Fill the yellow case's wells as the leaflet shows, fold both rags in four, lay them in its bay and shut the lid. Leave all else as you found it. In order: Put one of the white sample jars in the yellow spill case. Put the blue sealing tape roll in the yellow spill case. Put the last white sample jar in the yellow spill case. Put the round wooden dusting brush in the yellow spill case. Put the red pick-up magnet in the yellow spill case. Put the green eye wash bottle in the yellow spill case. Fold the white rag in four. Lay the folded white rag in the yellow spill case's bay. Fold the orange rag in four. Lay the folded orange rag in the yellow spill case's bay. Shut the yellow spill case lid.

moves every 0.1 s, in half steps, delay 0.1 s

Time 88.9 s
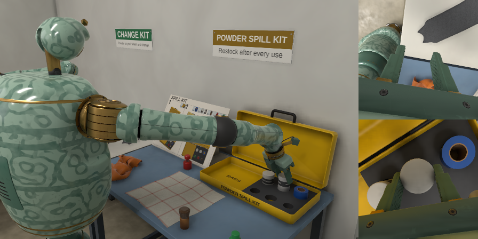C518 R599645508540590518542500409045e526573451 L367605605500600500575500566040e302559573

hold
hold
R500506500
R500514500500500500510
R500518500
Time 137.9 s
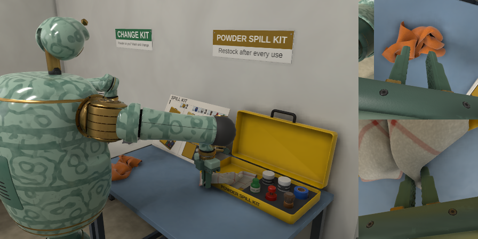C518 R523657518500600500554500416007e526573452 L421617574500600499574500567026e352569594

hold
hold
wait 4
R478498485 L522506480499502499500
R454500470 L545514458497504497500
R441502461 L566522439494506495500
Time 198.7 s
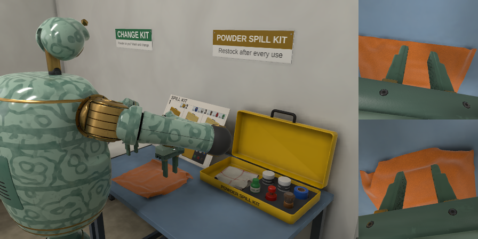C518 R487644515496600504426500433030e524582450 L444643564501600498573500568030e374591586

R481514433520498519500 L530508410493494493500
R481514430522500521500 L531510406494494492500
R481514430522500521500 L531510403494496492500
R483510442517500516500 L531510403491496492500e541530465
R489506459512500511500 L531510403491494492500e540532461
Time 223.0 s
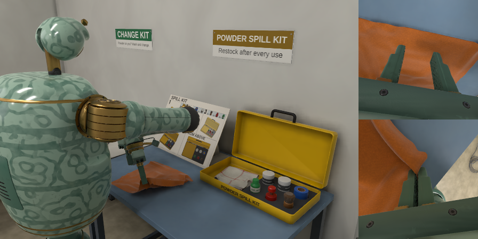C518 R462649511526586456519451415003e503578494 L447652557524595480564500576040e363604581

R501500499 L504538493498498496500
L504534493
L501520496
R500502500
R497510503499500499500 L496502507
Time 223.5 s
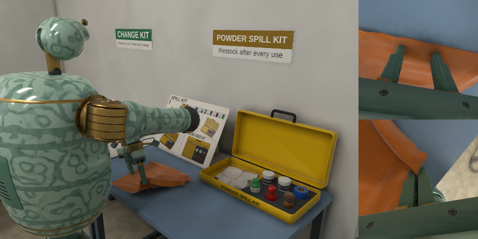C518 R463649511526586456519451415003e503578494 L448660556527594478564500577040e362608579

R495518506 L490502513
R490520510501498501500 L485502519503500503500
R486516515504498504500 L484502523504500507500
R486514515507500507500 L481502526507500510500
R486516515510500510500 L480504527509500511500
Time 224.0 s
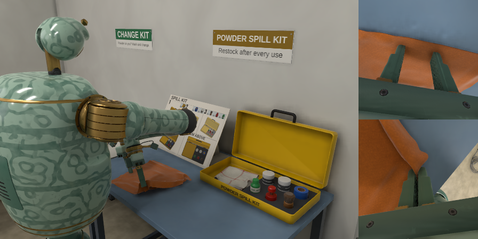C518 R460654513525587458521453414003e501582496 L446660560524595480564500577040e360606580

R489518514517498514500 L478504529510500512500
R490518513526496516500 L477504530512500514500
R492516509530498518500 L478504529513500515500
R495512509530498520500 L481504529513500515500
R497512506530498520500 L482504525512500517500
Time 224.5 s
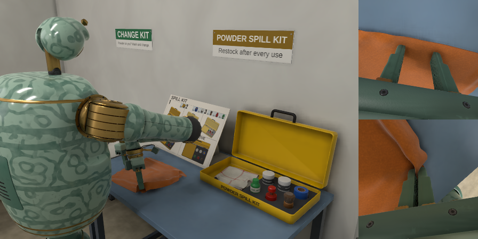C518 R458659517513597478528475407003e507588485 L440661568512599490564500577040e361602583

R499510501527500518509 L485504519512500517500
R501506499523500513500 L490504510510500512500
R500504497519500507517 L496502504509500511500
R498502496510500504500
R501500496504500501515 L499502501503500503500
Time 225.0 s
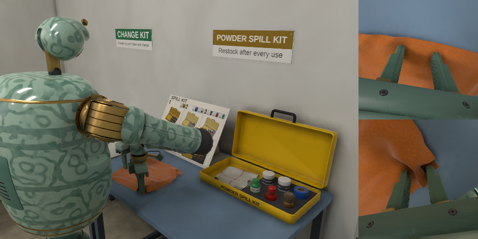C518 R457661517501600500530499405028e513592474 L438661571501600499564500577040e366600583

R503500494500500500500
R501500493
R501498493
R501492496
R501474499
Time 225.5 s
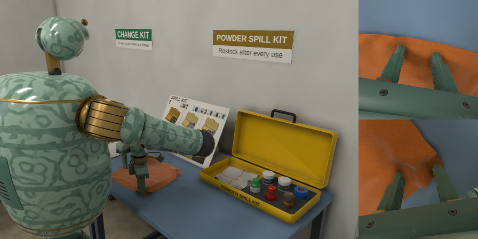C518 R458660516500600500530500405043e514591472 L438661571500600500564500577040e366600583

R504456501500502500497
R514448511500506500500
R525450521500516500500
R533466526500538500500
R538484530500558500500
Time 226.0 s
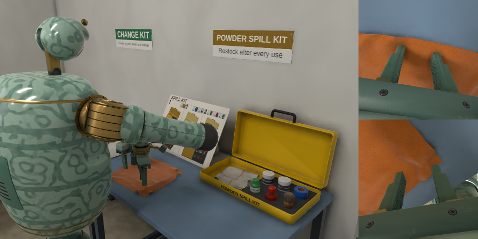C518 R462649519500600501520501402040e517585472 L438661571500600500564500577040e366600583

R545490534500568500500
R552490541500570500500
R556490545500570500500
R554490542500564500500
R545492534501552499500
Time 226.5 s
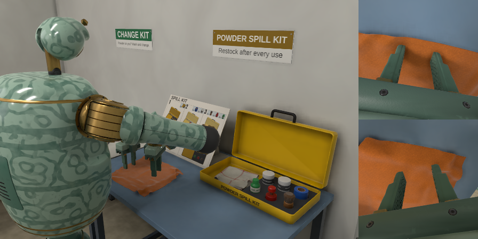C518 R476646529500600500457500410040e517587470 L438661571500600500564500577040e366600583

R532494525500538497500
R517496514500520500500
R504498504500506500500
hold
hold
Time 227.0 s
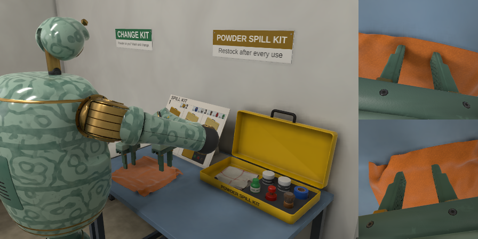C518 R482645534500600500436500423040e517587471 L438661571500600500564500577040e366600583

R510512518500504500503
R524524539500508500500
R531532551500510500500
R533536556501510499500
R527538545501508499500
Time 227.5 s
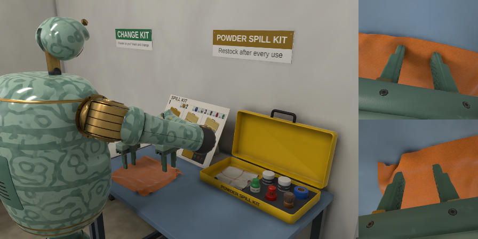C518 R487650543500600499431499427043e512590477 L438661571500600500564500577040e366600583

R518540531501506499500
R509542517
R504538507
R503522503
R503506503500500500509
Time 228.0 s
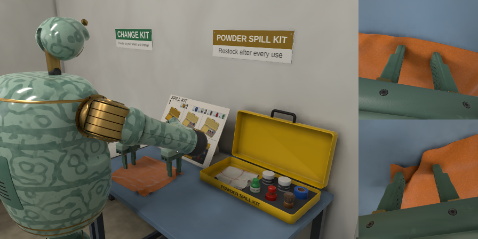C518 R491661549500600500429500430043e508594480 L438661571500600500564500577040e366600583

R504504504500500500500
R507504507500500500512
R510504507
R509504505500500500507
R504504504
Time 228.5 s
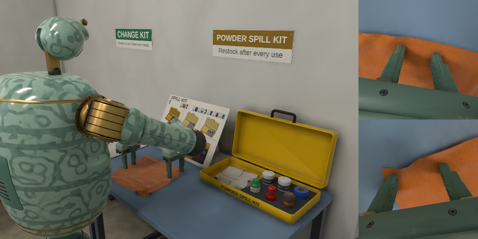C518 R493661550500600500429500430069e508594481 L438661571500600500564500577040e366600583

R503502503
R501490501
R500476497500498500490
R488468483500492500490
R474470467500488500470
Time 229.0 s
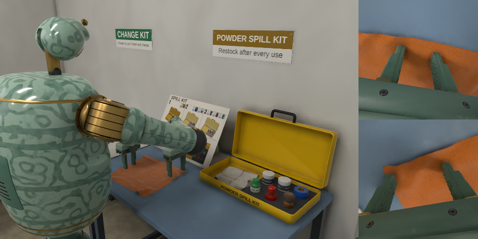C518 R493657550500600500430500429060e510592480 L438661571500600500564500577040e366600583

R462482450500490500500
R454494440499492501500
R456502445
R463504457
R478504474
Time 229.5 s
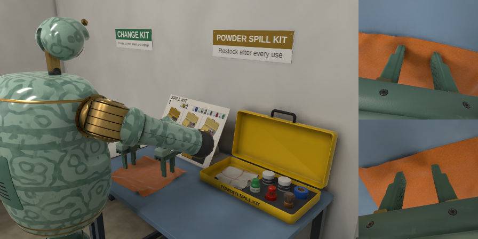C518 R482655537500600500435501424040e514593471 L438661571500600500564500577040e366600583

hold
R499500499500500500500
hold
R500500500
R500502500
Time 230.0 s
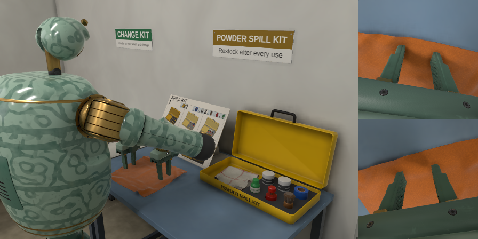C518 R480655535500600500435500424040e514593471 L438661571500600500564500577040e366600583

R503516500
R504530498 L500504500
R503534500
R500530500
R500518500
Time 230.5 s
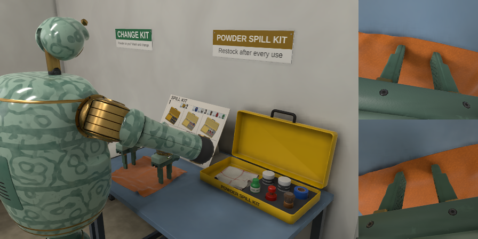C518 R481661535500600500435500424040e513596470 L438661571500600500564500577040e366600583

R500516497499500501490 L499504501500500500490
R500512497 L499506501
R500508497500500500490 L499506501500500500490
R500506497500498500490 L499506501500500500490
R499506499499500501490 L500504500500500500490
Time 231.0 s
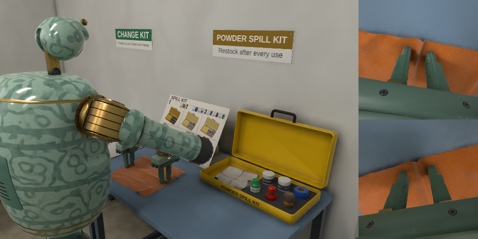C518 R481661535500600500435500424021e513596470 L438661571500600500564500577020e366600583

R501504499499500501490 L499504501500500500490
R500504497500500500490 L499504501500500500493
R499504499500500500494 L497504500500500500494
R499506499499500501494 L499504499
hold
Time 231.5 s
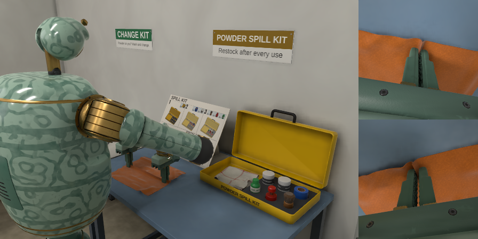C518 R481661535500600500435500424005e513596470 L438661571500600500564500577003e366600583

R500504497 L499506501
hold
R501504499500500500490
hold
hold
